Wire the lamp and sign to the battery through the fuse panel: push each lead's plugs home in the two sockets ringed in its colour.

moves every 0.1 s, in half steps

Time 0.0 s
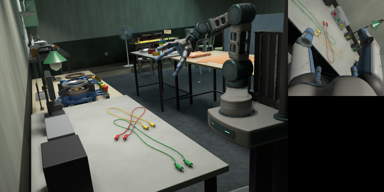C517 R524556580425553461447488584160t500407658i593500658m500593658r407500658e612505562

Rt500501500i499500500m500499500r501500500
R500500497t500512500i488500500m500488500r512500500
R500500494
R500502494t500511499i489500499m500489499r511500499
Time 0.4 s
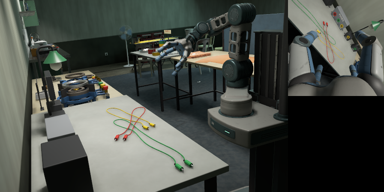C517 R524556579425553461447488584149t500417658i584500658m500584658r416500658e613505562

Rt500511499i490500499m500490499r510500499
Rt500512500i489500500m500489500r511500500
Rt500512500i488500500m500488500r512500500
Rt500513500i488500500m500488500r512500500
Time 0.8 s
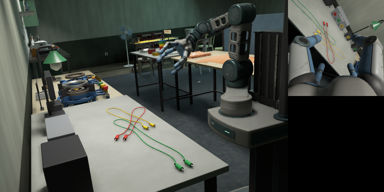C517 R524556579425553461447488584119t500432657i570500658m500570658r430500658e613505562

Rt500512500i488500500m500488500r512500500 B499500501
Rt500512500i488500500m500488500r512500500 B495500508
Rt500512500i488500500m500488500r512500500 B486500521
Rt500512500i488500500m500488500r512500500 B476499537
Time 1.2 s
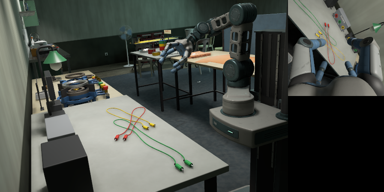C517 R525556578426553459445488583093t500446657i558500658m500558658r442500658e614505563

R503498500t500512500i488500500m500488500r512500500 B467498550
Rt500512500i488500500m500488500r512500500 B460498559
Rt500512500i488500500m500488500r512500500 B455497564
Rt500512500i488500500m500488500r512500500 B453497569
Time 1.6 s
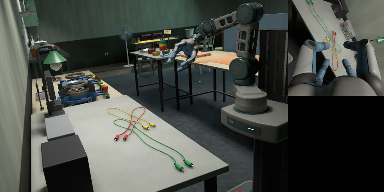C517 R535556569435553446431488572064t500461657i544500658m500544658r456500658e625505570

R500500500t500511500i487500500m500487500r513500500 B452497570
Rt500505500i488500500m500488500r512500500 B454497567
Rt500504500i494500500m500494500r506500500 B458497562
Rt500501499i499500499m500499499r501500499 B464498552
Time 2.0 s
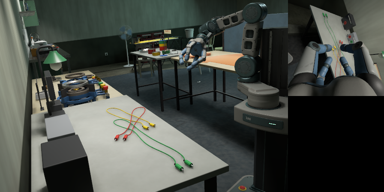C517 R549556560449553433417488554040t500471658i530500658m500530658r470500658e635505581

Rt500507498i492500497m500492497r508500497 B472499539
Rt500501500i499500500m500499500r501500500 B481499526
Rt500505498i490500497m500490497r510500497 B491499514
R497500500t500497501i501500501m500501501r499500501 B498500501
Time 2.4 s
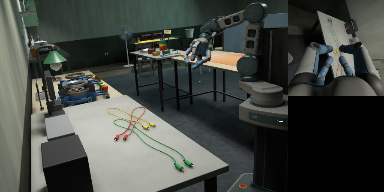C517 R554556559453553429413488548030t500476656i525500656m500525656r475500656e640505586

B501500491
B501500483
B501500476
R501500501 B501500469
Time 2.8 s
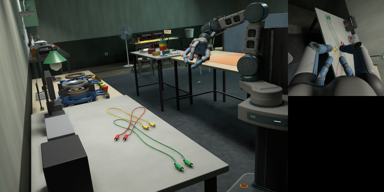C517 R554556563450553432416488552036t500472657i527500657m500527657r473500657e640505586

B501500462
B501499455
B502499449
B502499444
